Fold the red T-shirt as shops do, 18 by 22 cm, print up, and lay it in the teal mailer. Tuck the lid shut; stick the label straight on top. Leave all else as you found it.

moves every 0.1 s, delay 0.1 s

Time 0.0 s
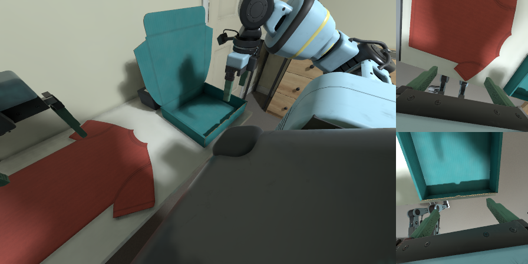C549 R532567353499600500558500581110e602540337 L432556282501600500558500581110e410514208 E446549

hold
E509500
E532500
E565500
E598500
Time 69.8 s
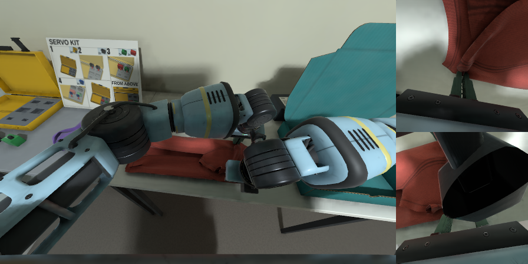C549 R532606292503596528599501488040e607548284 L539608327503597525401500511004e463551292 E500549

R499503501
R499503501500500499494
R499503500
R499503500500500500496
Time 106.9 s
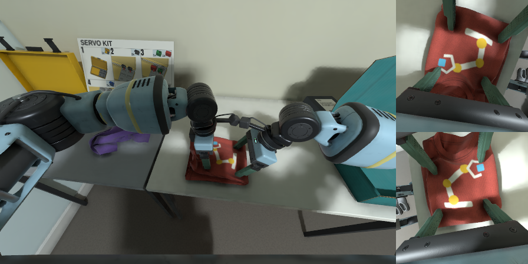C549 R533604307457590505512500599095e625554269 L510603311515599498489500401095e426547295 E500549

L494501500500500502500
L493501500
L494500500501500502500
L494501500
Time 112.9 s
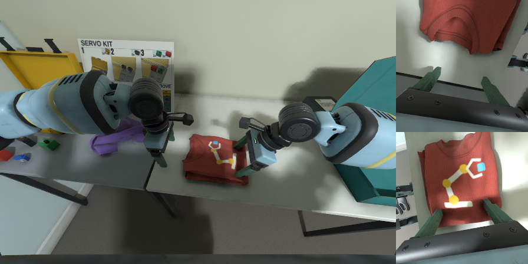C549 R533604307457590505512500599095e625554269 L475600311506600500489500401095e399543286 E500549

L499495501499500499500
L499495500499500499500
L499494500500500499500
L499494501500500499500
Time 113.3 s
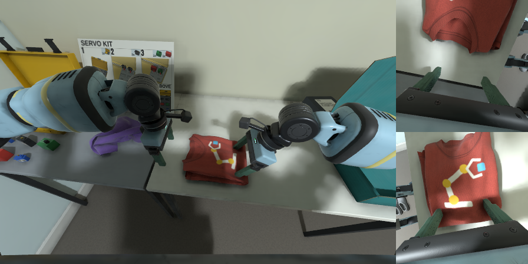C549 R533604307457590505512500599095e625554269 L475598311507600499489500401095e398542286 E500549

L499495501500500499500
L500495500500500499500
L500495500
L500496501499500499500
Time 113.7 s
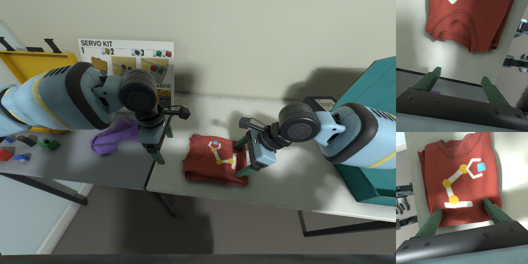C549 R533604307457590505512500599095e625554269 L474596311509600499489500401095e397541285 E500549

L500497501
hold
L500499500
hold
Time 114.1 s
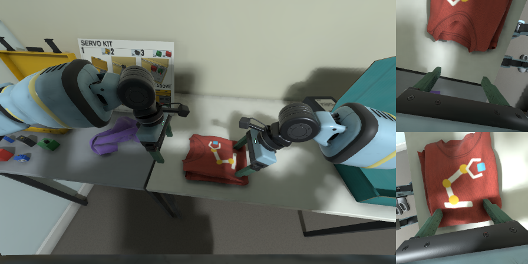C549 R533604307457590505512500599095e625554269 L474594311509600499489500401095e396541285 E500549

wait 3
R502502500499500499500 L499500500
R502499500 L498499499
R501495500499500499500 L497497499500499500497
R501491500 L495496498500498500500
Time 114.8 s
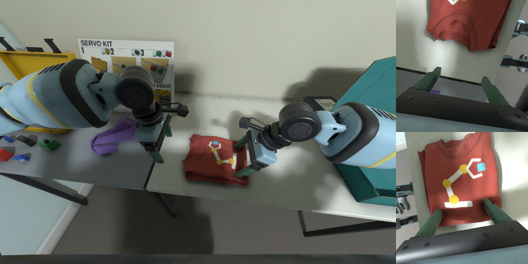C549 R533604307457590505512500599095e625554269 L474594311509600498489500401095e396541285 E500549

R501487500500500499500 L494496497500498501500
R501485500500500498500 L493495496500497501500
R501485500499501498497 L492494496500497501496
R501488500498503498500 L491493496500497501500
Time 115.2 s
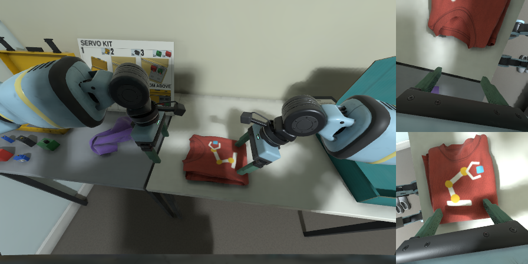C549 R534599306459591505512500599095e625552269 L471592310509600499492500400092e394540283 E500549

R502492500497507498490 L491493496500497501500
R502494501496512497500 L491493496500497501500
R503495500495515496494 L490493496500497501496
R503496500494516496500 L490493496500496500500
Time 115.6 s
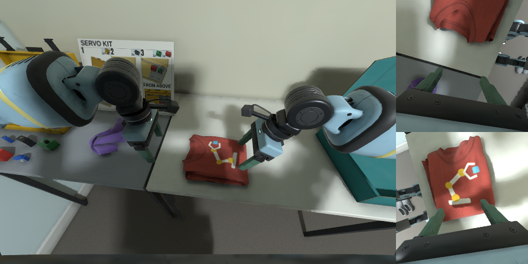C549 R534595307463593505523504597085e624549270 L467589308507600499497500400088e391538281 E500549

R503496500494516496494 L491493495500496500500
R503497500495516496500e497492504 L491493495500497501500
R503497499495516497494 L491493496500497501495e495492495
R503498499495516497500 L491493496500497501500
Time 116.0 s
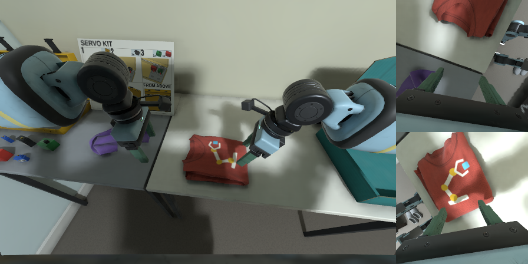C549 R536593306469595505546510588073e623547272 L463586306507600500502500400084e387536279 E500549

R503498499494516496493 L491493495500496501500
R503498500494516496500 L491494495500496501500
R503499500495516496494 L490493496500497501496
R503499499495516496500 L490493496499497501500
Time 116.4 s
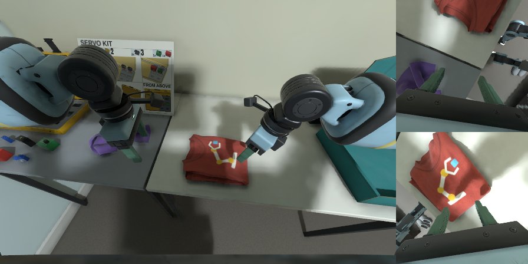C549 R537592306476597504566514574060e621545274 L459583304505600500508500400079e384534276 E500549

R502499499495516497500 L491493495499497501497
R501500500495516497500 L491493495500497501500
R501501500497516497500e495495504 L491493496500496501500
R501502500498515497500 L491493496500496501500
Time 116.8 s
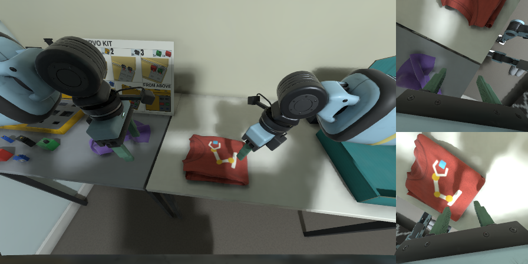C549 R538591306481598502583515554054e619544275 L455580302504600500512500401072e381533273 E500549

R501502500498515498500 L491493496500497501496
R501503500497515498500 L491493495500497501500
R500503500497515498500 L491493495500497501497
R500504500498515498500 L490493496500497500500
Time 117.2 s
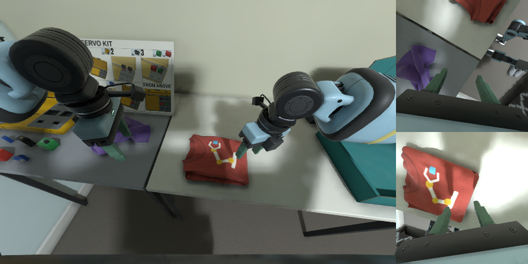C549 R538592306485599502594513533054e618543277 L451577300502600500518500402068e379531270 E500549

R501504500498515498500 L490493496500497500500
R501505499498515498500 L491494496500496501500
R501505499498514498500e498497502 L492494496500496501497
R500505500498512498500 L493494496499497501500
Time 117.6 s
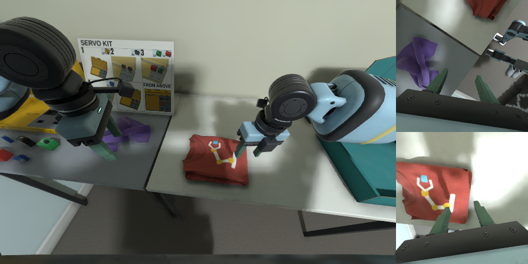C549 R539594306489599502599511510054e617543278 L447574298502600501523500403065e376531267 E500549

R500503500498511498500 L493495497
R501503500499509499500 L494496498500498501500
R501503500499507499500 L496497498
R500502500499504499500 L498498499
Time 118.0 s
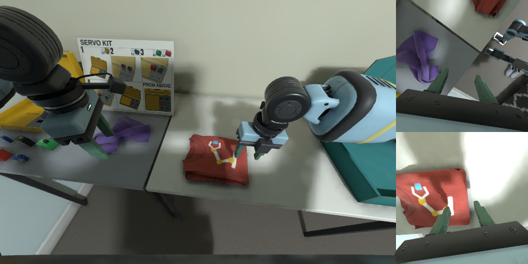C549 R539596306491600501599509493054e616542278 L444571297500600500526500404062e374530265 E500549

R500501500500502500500 L499499499
R500500500500501500500
hold
hold
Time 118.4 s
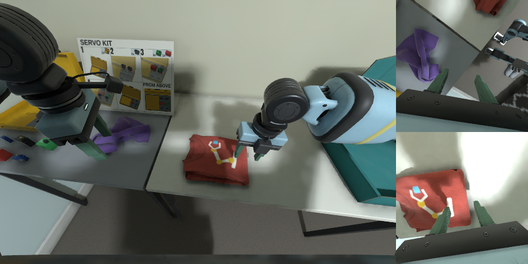C549 R539596306492600500599508488054e616543279 L443570296500600500527500404062e374529265 E500549

hold
R500502500
R499504500
R499505500
R499505500
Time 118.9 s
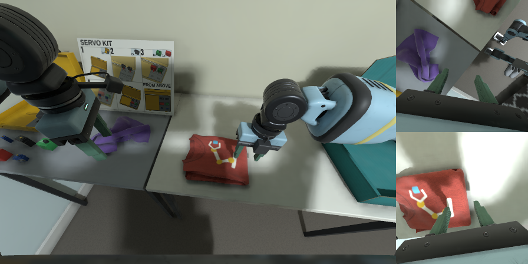C549 R539597306492600500599508488054e615543279 L443570296500600500527500404062e374529265 E500549

R499506500
R498506501
R498506501
R499506500
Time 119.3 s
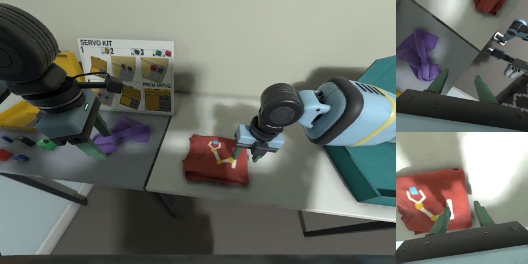C549 R538599306492600500599508488054e615544279 L443570296500600500527500404062e374529265 E500549

R499506500
R499505500501500501500
R499505500
R499506500
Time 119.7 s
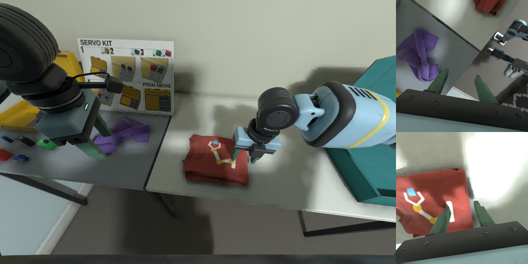C549 R538602306492600501599508488054e615546279 L443570296500600500527500404062e374529265 E500549

R498506501
R499504501
hold
hold
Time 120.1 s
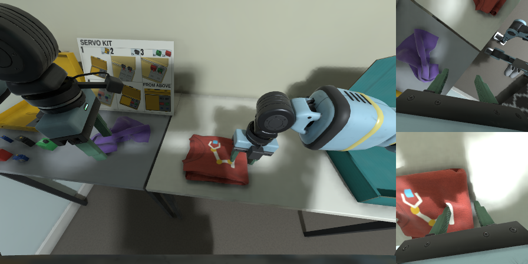C549 R537604306491600501599509488054e614547279 L443570296500600500527500404062e374529265 E500549

hold
R500501500
R499502500
R499503500
R500504500
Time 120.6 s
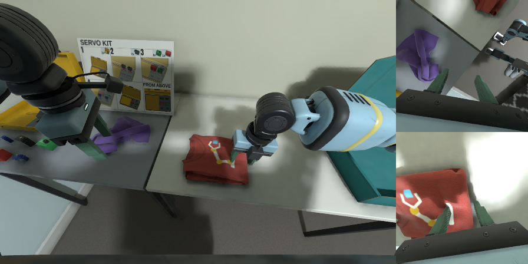C549 R537605306491600501599509488054e614547279 L443570296500600500527500404062e374529265 E500549

R500504500
R500504500
R500504500
R500503500
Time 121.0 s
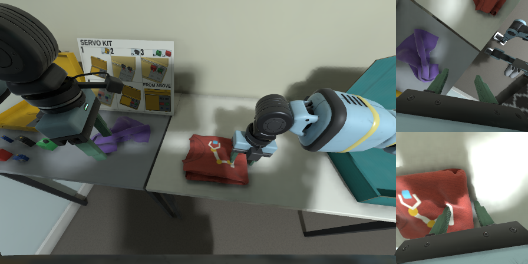C549 R537606306491600501599509488054e614548279 L443570296500600500527500404062e374529265 E500549

hold
R500503500
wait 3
R500504500500500499495
R499504500
R498503500500500499490
R498504500 L500500501
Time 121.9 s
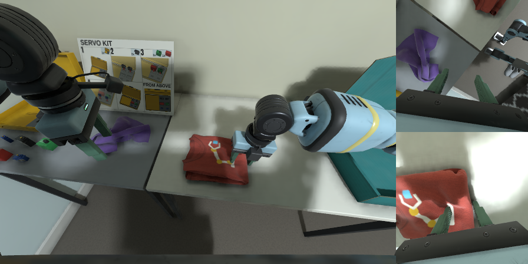C549 R537606306491600501599510489049e614548280 L443570296500600500527500404062e374529265 E500549

R499504500499500499493
R498504500
R499504500500500499495
R499504500
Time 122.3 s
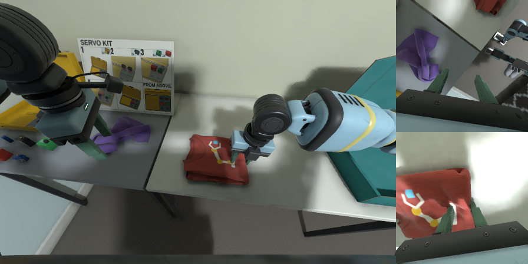C549 R535606306491600501599509489037e613548280 L443570296500600500527500404062e374529265 E500549

R499504500500500499494
R498504500
R498504500499500499495
R498504500
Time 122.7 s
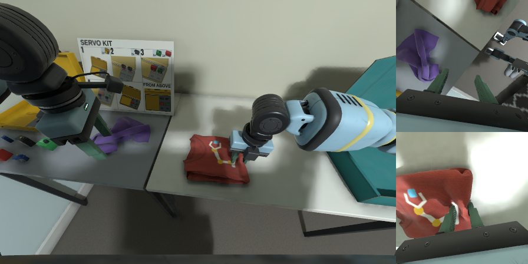C549 R535606307490600502599510489028e613548281 L443570296500600500527500404062e374529265 E500549

R499504500500500499494
R498504500
R498504500500500499494
hold
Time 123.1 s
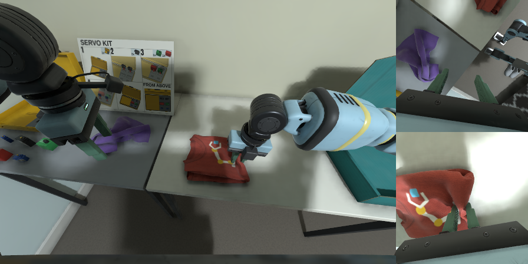C549 R533605307491600501599509488018e612548281 L443570296500600500527500404062e374529265 E500549

R499504500499500499495
R498504500
R498504500500500499494
hold
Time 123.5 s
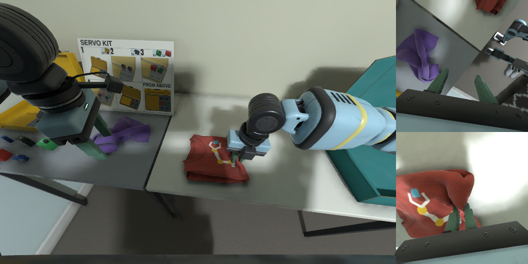C549 R533605307491600501599509488012e611548282 L443570296500600500527500404062e374529265 E500549

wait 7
R500503500
hold
hold
hold
R499502500500500501500
R499500500
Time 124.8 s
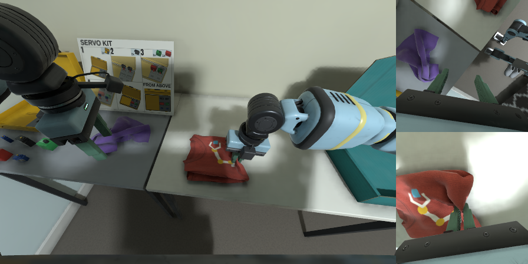C549 R533605307491600501599509488008e610548282 L443570296500600500527500404062e374529265 E500549

R499497500500500502500
R499492500500500503500
R498487500500500504500
R498484500501500505500
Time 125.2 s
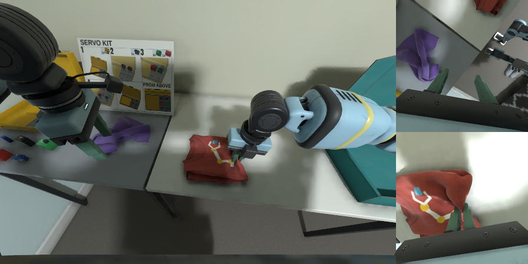C549 R532603307488599501599512488007e612548281 L443570296500600500527500404062e374529265 E500549

R497481500501500506500
R496478500501500507500
R496477501501500507500
R496477501501500507500e506491495
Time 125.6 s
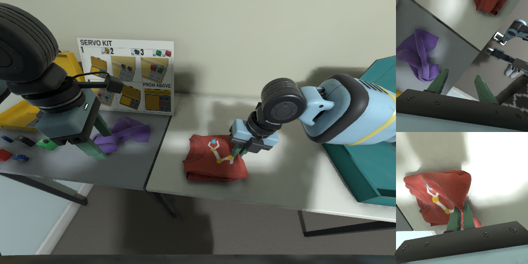C549 R531594307479598503597522488007e614546279 L443570296500600500527500404062e374529265 E500549

R495477501500500506500
R493477502500500506500
R492479502501500506500
R491478503501500506500
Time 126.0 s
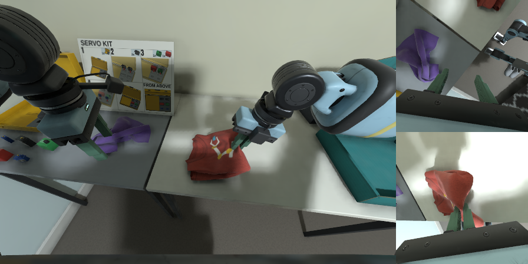C549 R528584307470595503595531489007e616543278 L443571296500600500527500404062e374530265 E500549

R490478504501500506500
R488478504501500506500
R488479503501500505500
R488479503500500505500
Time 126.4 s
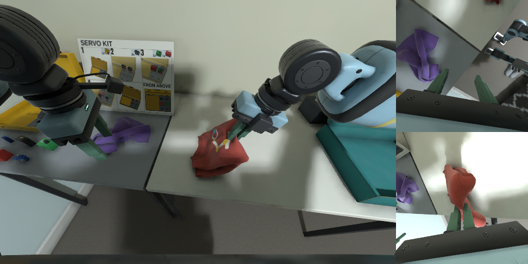C549 R524575309462592505592539489007e615541279 L443571296500600500527500404062e374530265 E500549

R488479504500500505500
R488479503501500504500e494490504
R489480503e492488505
R489480503500500501500e490488506
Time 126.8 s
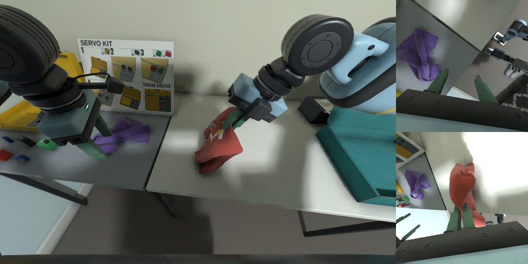C549 R518566310456590505589544490007e613538281 L443571296500600500527500404062e374530265 E500549

R488480503500500501500
R487480503500500502500
R487481502
R487481503500500501500
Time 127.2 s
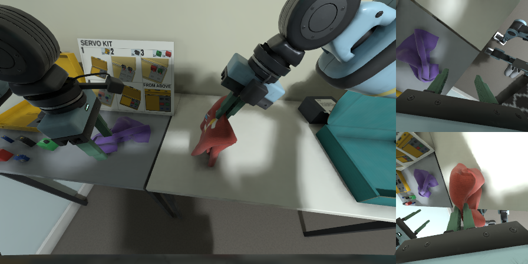C549 R513557311455589505588546489007e608533284 L443571296500600500527500404062e374530265 E500549

R486481503501500501500
R486482503501500502500
R488484502
R489486502
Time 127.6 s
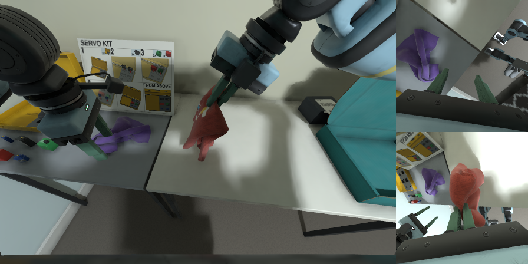C549 R507549312453588506588547490007e602529286 L443571296500600500527500404062e374530265 E500549

R491489502500500501500
R492491502
R495494501
R497496501
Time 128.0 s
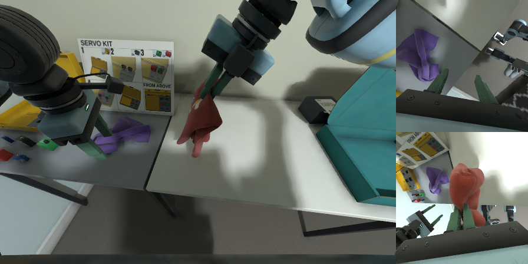C549 R503545313453588505587548490007e598527288 L443571296500600500527500404062e374530265 E500549

hold
hold
hold
hold
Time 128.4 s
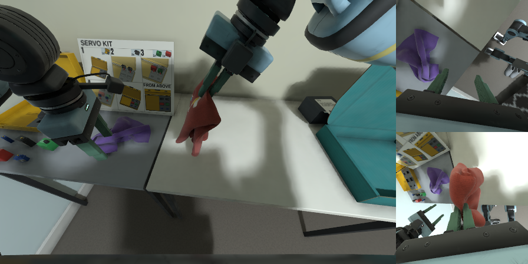C549 R503544313452588505587548490007e597526288 L443571296500600500527500404062e374530265 E500549

hold
hold
hold
hold
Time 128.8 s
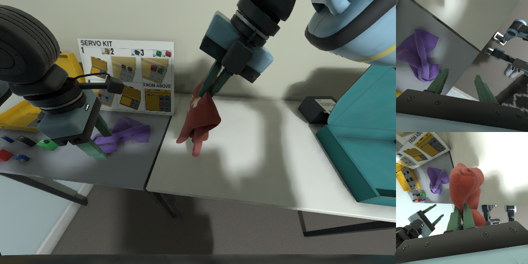C549 R503544313452588505587548490007e597526288 L443571296500600500527500404062e374530265 E500549

hold
hold
hold
hold
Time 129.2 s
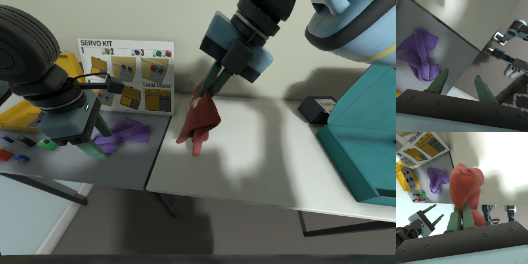C549 R503544313452588505587548490007e597526288 L443571296500600500527500404062e374530265 E500549

hold
hold
hold
hold
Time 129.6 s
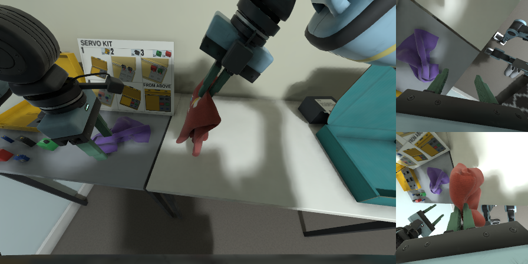C549 R503544313452588505587548490007e597526288 L443571296500600500527500404062e374530265 E500549

hold
hold
B500498500
B500496500
B500493499
